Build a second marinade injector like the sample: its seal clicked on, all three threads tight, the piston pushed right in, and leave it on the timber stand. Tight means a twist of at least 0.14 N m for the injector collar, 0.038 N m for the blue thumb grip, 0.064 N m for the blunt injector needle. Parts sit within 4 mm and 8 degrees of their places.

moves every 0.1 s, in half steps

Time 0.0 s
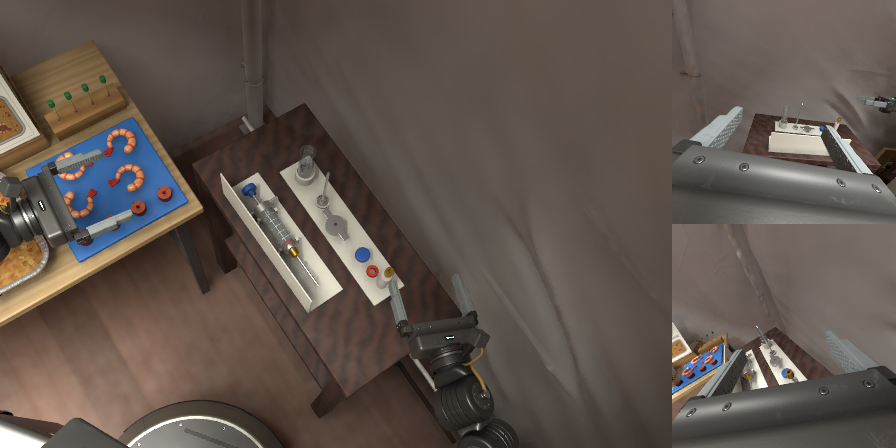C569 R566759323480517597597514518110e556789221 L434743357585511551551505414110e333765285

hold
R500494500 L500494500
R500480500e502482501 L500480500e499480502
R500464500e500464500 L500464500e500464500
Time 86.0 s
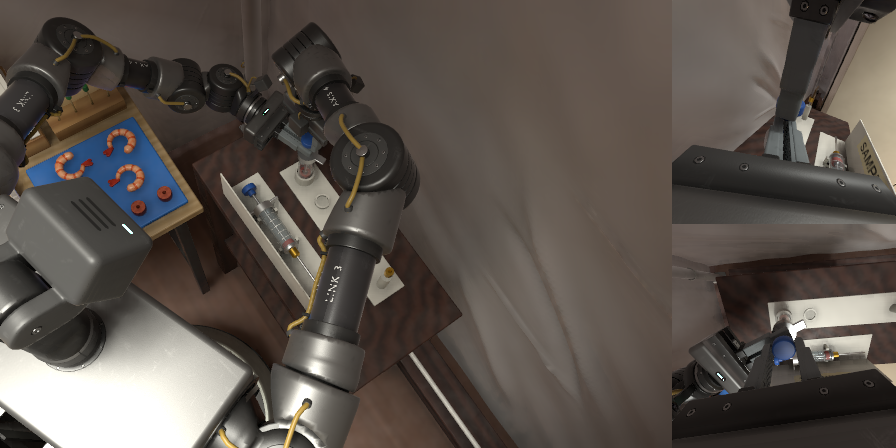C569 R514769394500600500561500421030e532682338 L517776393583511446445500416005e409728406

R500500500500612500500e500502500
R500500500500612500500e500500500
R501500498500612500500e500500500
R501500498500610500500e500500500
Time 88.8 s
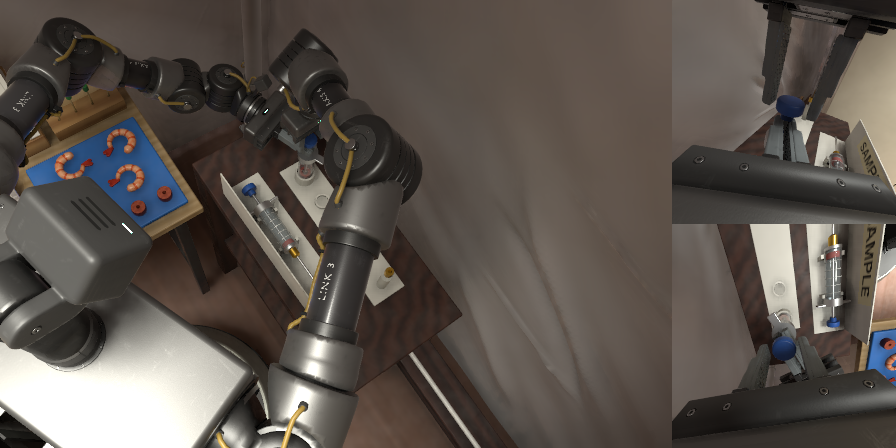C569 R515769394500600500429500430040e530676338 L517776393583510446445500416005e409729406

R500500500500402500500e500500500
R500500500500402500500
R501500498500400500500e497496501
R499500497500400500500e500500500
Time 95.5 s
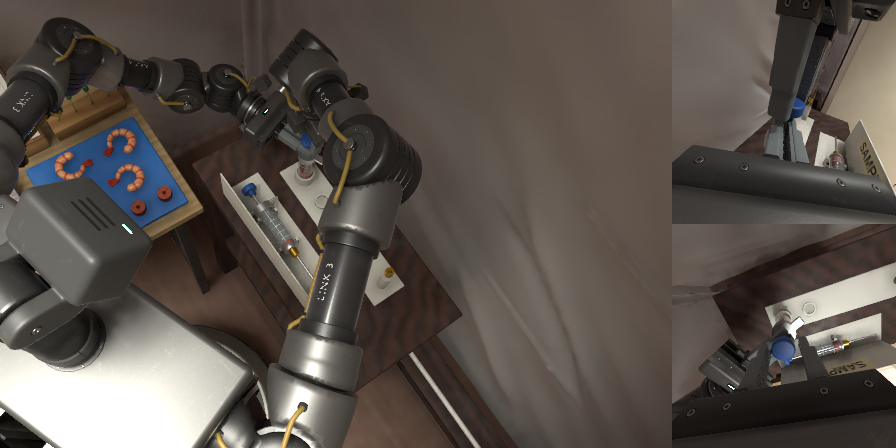C569 R515769394500600500556500417040e530676338 L517776393583510446445500416005e409729406

R500500500500432500460e501496498
R500500500500458500500
R500500500500482500500
hold
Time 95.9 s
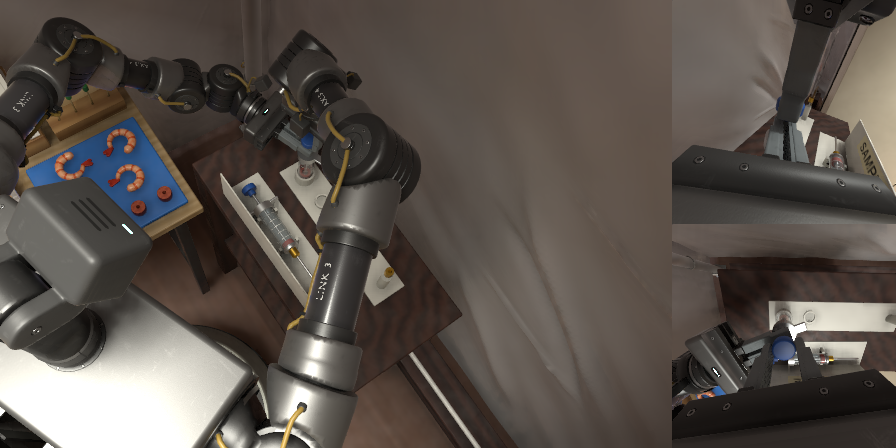C569 R514769394500600500576500435030e530675338 L517776393583510446445500416005e409729406

hold
hold
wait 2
R500502500500526500500
R500504500500552500500
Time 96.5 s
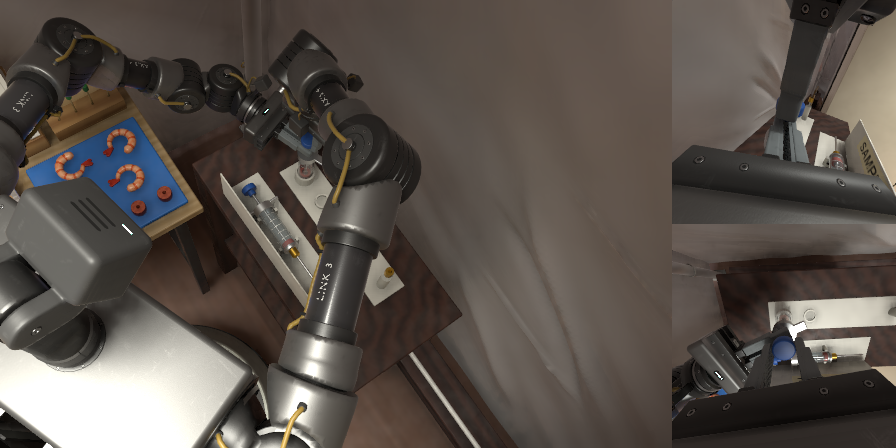C569 R514769394500600500567500426030e530676338 L517776393583510446445500416005e409729406

R500506500500574500500
R501508498500590500500
R502510501500598500500
R502510501500600500500
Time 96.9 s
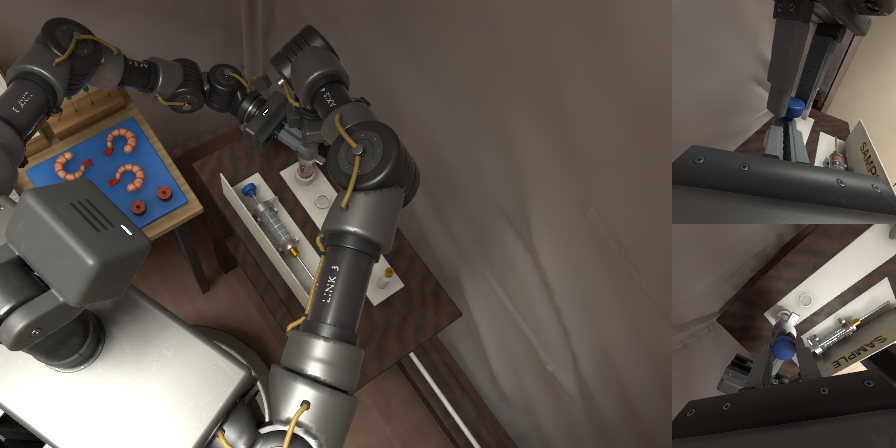C569 R514769394500600500509500400030e532681338 L517776393583511446446500416005e409729406

R500512500500600500500e506522501
R501512498500600500500e504512500
R501512498500600500500e500506500
R502512501500600500500e500504500
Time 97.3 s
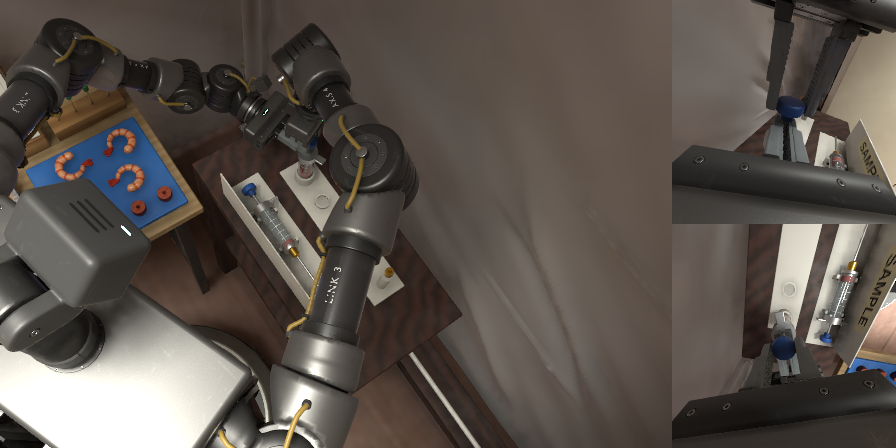C569 R514769394500600500441500419030e532682338 L517776393583510446445500416005e410729406

R502512501500600500500e500508500
R502512501500600500500e502512501
R502512501500600500500e502508501
R502512501500600500500e502506501
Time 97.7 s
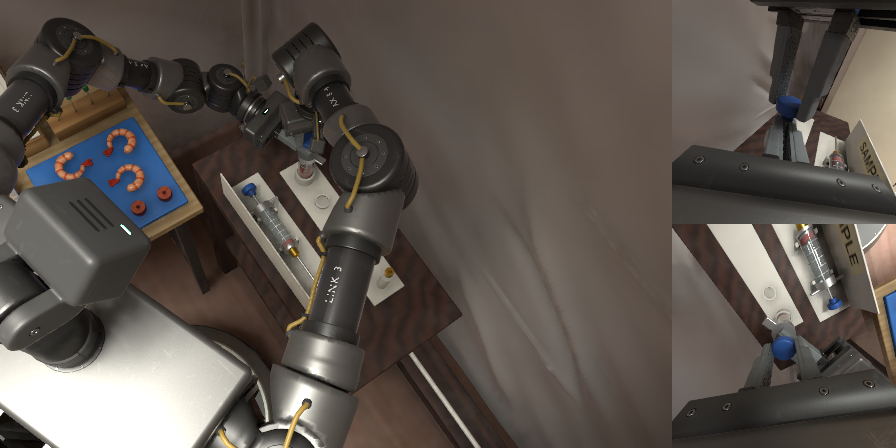C569 R514769394500600500402500478030e532683338 L517776393583510446445500416005e409728406

R500512500500600500500e500506500
R500512500500598500500e504514500
R502512501500586500500
R502512501499566502500
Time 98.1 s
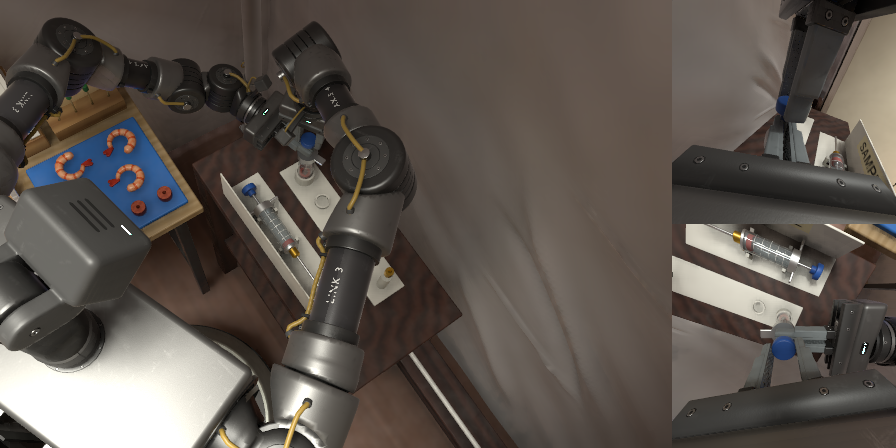C569 R514769394500600500409500541030e532684338 L517776393583511446445500416005e409728406

R503512499499538502500
R501512498500514500500
R500512500500504500500
hold
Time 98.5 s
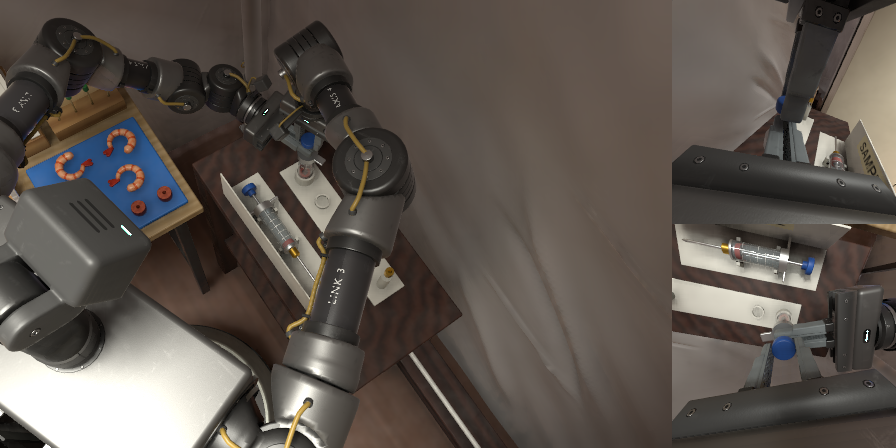C569 R514769394500600500414500551030e533685338 L517776393583510446445500416005e409729406

hold
R502512501500500500515 L502500501500500500517
R503512499500500500514
hold
R500510500
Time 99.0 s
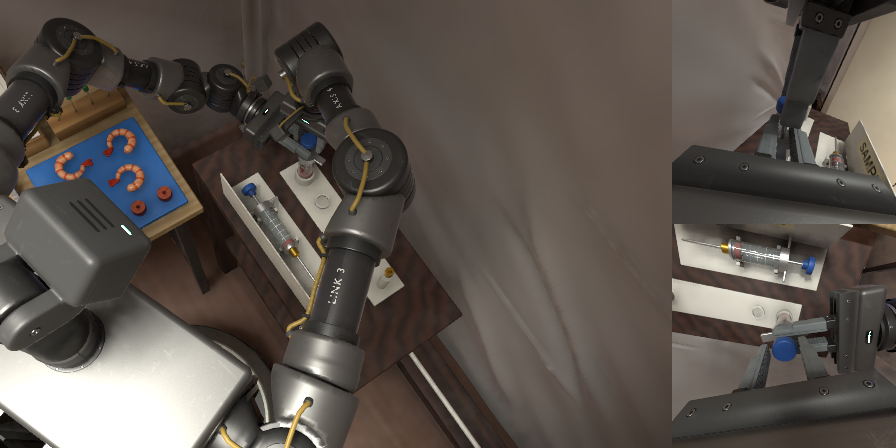C569 R515771394500600500414500551045e533686338 L517776393583510446445500416022e409729406

hold
hold
R499498497500494500511 L495500501500500500514
R500496500500468500500 L472498516
